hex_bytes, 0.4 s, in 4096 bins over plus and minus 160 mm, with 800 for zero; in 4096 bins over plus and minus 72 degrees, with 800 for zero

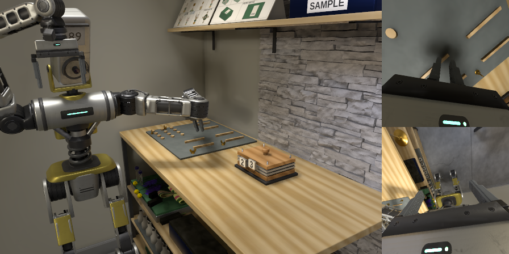R -386 120 897, 0 100 0, -89 0 -46, 110. L 31 499 1579, 23 96 17, 89 -13 -44, 20. Base. Camera 571, -1 29 96, 100 4 0

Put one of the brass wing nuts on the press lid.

800800800800800800000A312BD7D987377B59DD04800800800
